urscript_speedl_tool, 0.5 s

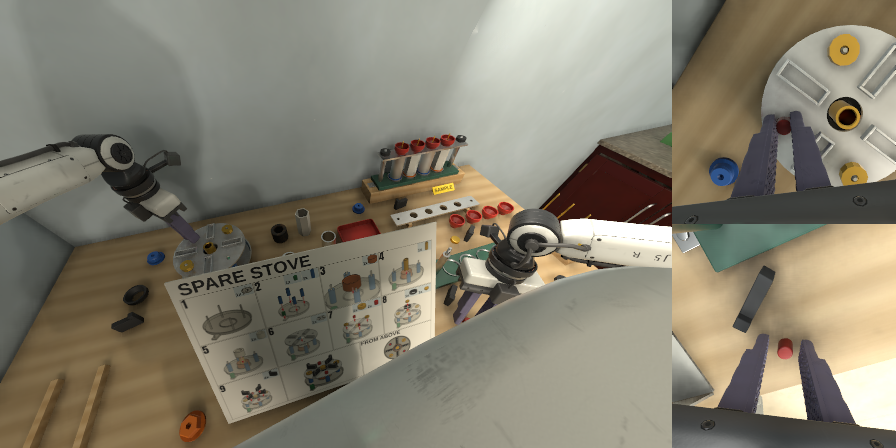R 303 530 175, -4 98 -20, 98 0 -22, 32. L -386 466 369, 5 99 9, 88 0 -47, 15. Base. Head -24 49. Camera 1368, 0 75 66, 100 0 0

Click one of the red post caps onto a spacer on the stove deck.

speedl(in_tool([0.001, -0.001, 0.001, 0.01, 0.00, 0.00]), a=5) # right
rq_move(254) # right
speedl(in_tool([0.000, 0.000, -0.006, -0.01, 0.01, 0.00]), a=5) # left
rq_move(196) # left
set_base([0.000, 0.000, 0.000])
set_head([0.00, 0.00])
